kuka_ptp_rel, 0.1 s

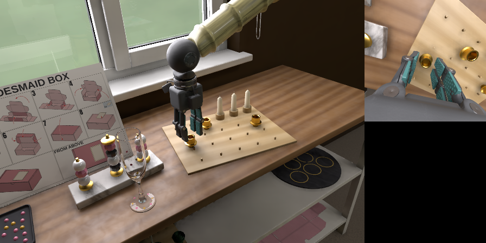R joints 105 36 59 110 95 65 -95, 687 -109 829, 0 0 -100, -27 -96 0, 40. Torso joints 614. Camera 207 423 1286, 59 -62 -51, -75 -65 -8

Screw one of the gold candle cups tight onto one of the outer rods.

PTP_REL {A1 -0.20, A2 -0.05, A3 -0.12, A4 -0.09, A5 -0.19, A6 -0.19, A7 0.03}
